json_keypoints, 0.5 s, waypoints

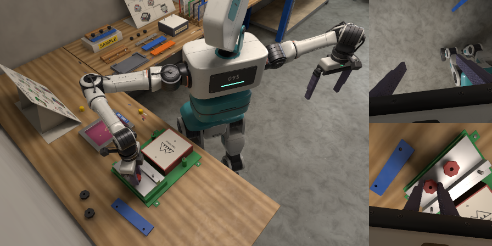R 314 -469 83, 0 0 -100, -93 37 0, 34. L 279 349 289, 0 0 -100, 0 -100 0, 128. Base. Camera 888 -417 1026, -64 18 -75, 29 96 -2
{"right": {"points": [313.7, -468.8, 202.6, 338.4, -478.6, 82.5, 288.6, -458.6, 82.6]}, "left": {"points": [279.0, 349.4, 409.3, 279.1, 275.3, 289.4, 279.0, 423.3, 289.3]}, "base": [0.0, 0.0, 0.000]}

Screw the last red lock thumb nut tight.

{"right": {"points": [314.7, -469.3, 202.8, 329.9, -484.3, 82.7, 299.1, -453.7, 82.8]}, "left": {"points": [279.2, 349.3, 409.3, 279.3, 275.2, 289.3, 279.2, 423.2, 289.2]}}
